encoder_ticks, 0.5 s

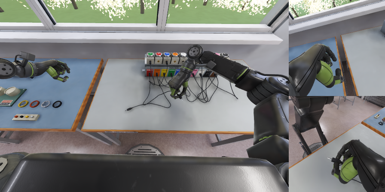R joints 76 41 -80 86 121 -99 -61, 383 -176 129, -37 -20 -91, -45 89 -2, 1, tips 18 35 106, 19 57 107, 7 45 62, -10 43 56, -22 42 51. L joints 54 93 -57 107 95 -39 30, 468 416 192, 15 -40 -90, -98 -18 -8, 13, tips 17 -27 107, 17 -67 108, 6 -44 74, -10 -40 66, -21 -39 59. Torso joints 454. Base. Head 1 56. Camera 94 3 561, 56 1 -83, 2 -100 0
2915,2515,1139,3022,3430,926,1353,1,18,35,106,19,57,107,7,45,62,-10,43,56,-22,42,51,2668,3111,1396,3260,3124,1602,2389,13,17,-27,107,17,-67,108,6,-44,74,-10,-40,66,-21,-39,59,454,0,0,2048,2062,2680

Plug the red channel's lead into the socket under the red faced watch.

2952,2587,1173,3067,3469,1030,1558,0,19,41,103,20,51,104,7,45,62,-10,43,56,-21,42,51,2668,3111,1397,3260,3124,1601,2389,13,17,-28,106,17,-67,108,6,-44,74,-10,-40,66,-21,-39,59,453,0,0,2048,2062,2680
